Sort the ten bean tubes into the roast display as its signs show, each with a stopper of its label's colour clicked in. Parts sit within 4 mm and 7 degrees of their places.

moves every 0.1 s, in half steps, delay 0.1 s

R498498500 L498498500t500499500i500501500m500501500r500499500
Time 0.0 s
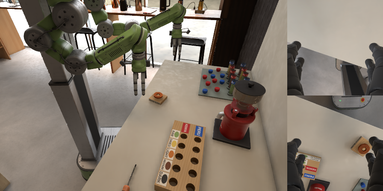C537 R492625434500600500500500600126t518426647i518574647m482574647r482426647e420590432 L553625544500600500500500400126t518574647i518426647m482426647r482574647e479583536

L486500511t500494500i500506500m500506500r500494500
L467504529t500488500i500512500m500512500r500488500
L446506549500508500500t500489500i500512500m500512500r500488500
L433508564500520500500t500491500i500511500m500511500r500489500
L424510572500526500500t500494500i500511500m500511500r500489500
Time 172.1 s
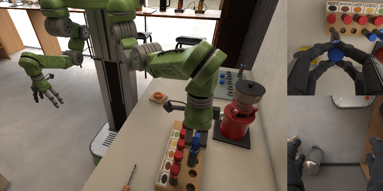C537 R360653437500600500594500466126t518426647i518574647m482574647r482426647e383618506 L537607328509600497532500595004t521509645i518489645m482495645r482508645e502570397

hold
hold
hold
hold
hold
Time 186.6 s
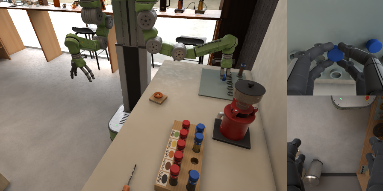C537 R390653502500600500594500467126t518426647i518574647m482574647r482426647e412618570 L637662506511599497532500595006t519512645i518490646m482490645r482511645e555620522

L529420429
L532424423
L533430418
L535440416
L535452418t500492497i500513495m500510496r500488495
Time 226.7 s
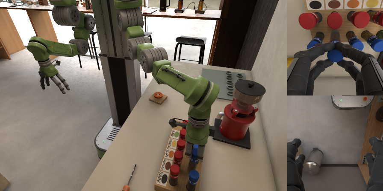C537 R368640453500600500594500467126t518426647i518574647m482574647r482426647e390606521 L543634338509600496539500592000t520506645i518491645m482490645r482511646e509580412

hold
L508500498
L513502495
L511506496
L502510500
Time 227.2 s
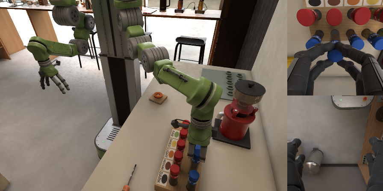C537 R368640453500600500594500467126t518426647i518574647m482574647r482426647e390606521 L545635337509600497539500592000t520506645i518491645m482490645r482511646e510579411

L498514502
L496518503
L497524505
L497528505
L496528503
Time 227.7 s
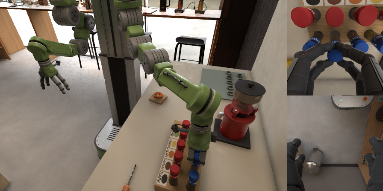C537 R368640453500600500594500467126t518426647i518574647m482574647r482426647e390606521 L545640337509600497539500592000t520506645i518491645m482490645r482511646e510581411

L498522502
L498512502
hold
hold
hold
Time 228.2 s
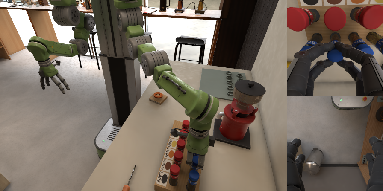C537 R368640453500600500594500467126t518426647i518574647m482574647r482426647e390606521 L545645337509600496539500592000t520506645i518491645m482490645r482511646e510583411

L499500504i500514493m500515493
Lt499499498i500507496m500508496r500490495
Lt499510501i500495500m500496500r500503499
Lt499517502i500486502m500487501r500512501
Lt499517502i500484502m500485501r500513501
Lt498515502i500486502r500512502
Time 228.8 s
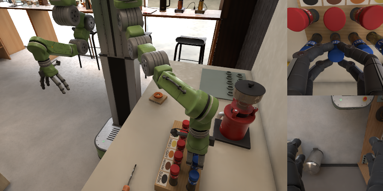C537 R368640453500600500594500467126t518426647i518574647m482574647r482426647e390606521 L545645337509600496539500592011t520514645i518487645m482486645r482515645e510584411

Lt499505501i500494501m500495501r500505501
L498496502t499500500i500499500r500501500
L498494502t500498500
L498484502
L498472502
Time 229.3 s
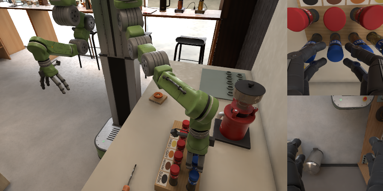C537 R368640453500600500594500467126t518426647i518574647m482574647r482426647e390606521 L545645337509600496539500592035t518526647i518475647m482475647r482525647e510584411

L498454502
L499444504
L499458504
hold
hold
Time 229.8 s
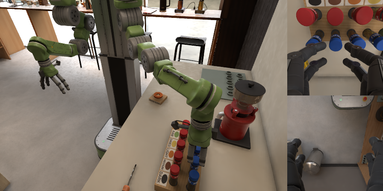C537 R368640453500600500594500467126t518426647i518574647m482574647r482426647e390606521 L545635337509600496539500592034t518525647i518475647m482475647r482525647e510579411

hold
L475494517t500503500i500497500m500497500r500503500
L448492534t500508500i500492500m500492500r500508500
L426490549t500513500i500487500m500486500r500514500e458550545
L415488557t500515500i500485500m500484500r500515500
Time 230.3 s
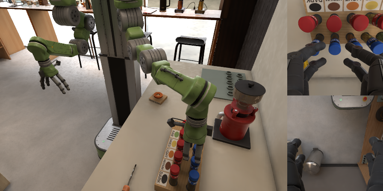C537 R368640453500600500594500467126t518426647i518574647m482574647r482426647e390606521 L540635340509600496539500592040t518528647i518472647m482473647r482527647e507583414

L408488560
L404488561r500506500
L408488560i500497500
L415490557
L428492548r500501500
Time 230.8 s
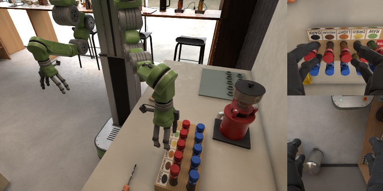C537 R368640453500600500594500467126t518426647i518574647m482574647r482426647e390606521 L517632355510599495539501592069t518543647i518458647m482457647r482542647e493592430

L444494537
L469496520
L489498508
hold
hold
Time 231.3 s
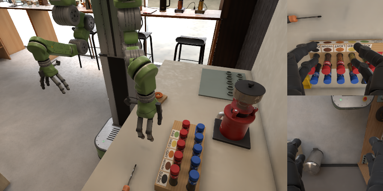C537 R368640453500600500594500467126t518426647i518574647m482574647r482426647e390606521 L505630362509599496539500592069t518543647i518457647m482457647r482543647e488592437

hold
hold
hold
hold
hold
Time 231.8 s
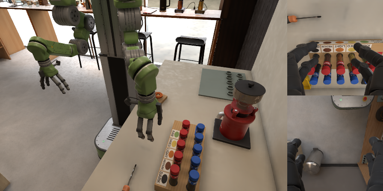C537 R368640453500600500594500467126t518426647i518574647m482574647r482426647e390606521 L505630362509600496539500592069t518543647i518457647m482457647r482543647e488592437

hold
hold
hold
hold
hold
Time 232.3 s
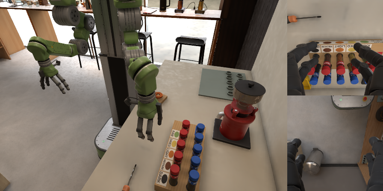C537 R368640453500600500594500467126t518426647i518574647m482574647r482426647e390606521 L505630362509600496539500592069t518543647i518457647m482457647r482543647e488592437

done
